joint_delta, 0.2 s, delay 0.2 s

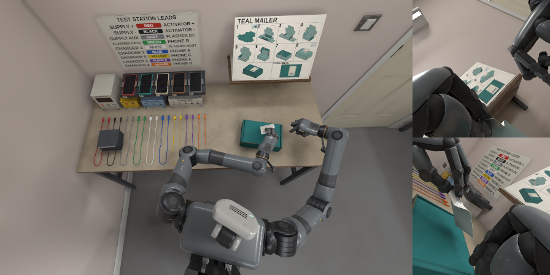R joints 34 46 4 83 101 -85 -54, 630 -279 961, 18 44 -88, 29 83 47, 0, tips 23 44 81, 24 48 124, 6 44 75, -13 40 67. L joints 62 17 -65 107 147 84 -117, 575 -160 996, 90 2 -44, -43 28 -86, 0, tips 17 -41 122, 24 -51 124, 6 -49 124, -12 -46 121. Torso joints 568. Base. Camera 67 38 1940, 39 13 -91, 23 -97 -3

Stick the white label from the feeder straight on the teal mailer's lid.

Rt500500499i500500500m500500500r500500501 L500500500499500500500500t502491497i500506498m500497500r500497500 B500500500
